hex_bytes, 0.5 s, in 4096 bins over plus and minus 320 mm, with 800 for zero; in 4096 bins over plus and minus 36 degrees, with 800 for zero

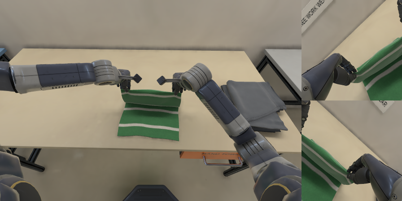R 118 492 434, 0 100 5, -4 -5 100, 0, tips 16 39 125, 23 53 126, 4 51 126, -12 47 122, -28 49 109. L -114 491 454, 1 100 5, -16 5 -99, 0, tips 15 -38 124, 23 -52 126, 4 -50 125, -13 -47 122, -27 -49 109. Base. Head 0 52. Camera 1437, 0 79 61, 100 0 0

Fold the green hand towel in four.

8007F67F9800800800FFF80080080080080080080080080080080080080080080080280A7F9800800800FFF8008008008008008008008008008008008008008008007FD800801800800
